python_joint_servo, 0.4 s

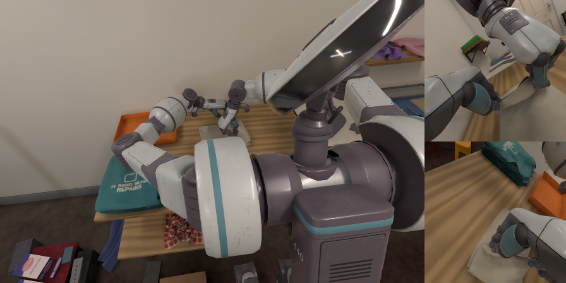R joints 109 23 -99 95 88 -66 -25, 660 57 858, 5 -38 -92, -9 92 -39, 0, tips 17 51 153, 30 56 153, 4 64 154. L joints 86 40 -70 77 123 -54 -73, 797 84 861, 5 -38 -92, -9 92 -39, 0, tips 20 -52 153, 31 -63 155, 5 -61 153. Torso joints 453. Base. Camera -178 213 1660, 71 -3 -71, -11 -99 -6
right.servo_j([1.897, 0.400, -1.720, 1.650, 1.535, -1.153, -0.435])
right.gripper.move(0.000)
right.move_thumb(0.017, 0.051, 0.153)
right.move_index(0.030, 0.056, 0.153)
right.move_middle(0.004, 0.064, 0.154)
left.servo_j([1.501, 0.695, -1.214, 1.336, 2.155, -0.934, -1.268])
left.gripper.move(0.000)
left.move_thumb(0.020, -0.052, 0.153)
left.move_index(0.031, -0.063, 0.155)
left.move_middle(0.005, -0.061, 0.153)
torso.move(0.453)
base.move(0.000, 0.000, 0.000)

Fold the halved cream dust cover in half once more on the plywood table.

right.servo_j([1.891, 0.317, -1.723, 1.596, 1.523, -1.165, -0.399])
right.move_thumb(0.026, 0.089, 0.134)
right.move_index(0.028, 0.036, 0.142)
right.move_middle(0.007, 0.051, 0.148)
left.servo_j([1.479, 0.735, -1.194, 1.309, 2.215, -0.978, -1.348])
left.move_thumb(0.026, -0.090, 0.134)
left.move_index(0.027, -0.035, 0.141)
left.move_middle(0.007, -0.051, 0.148)
torso.move(0.454)
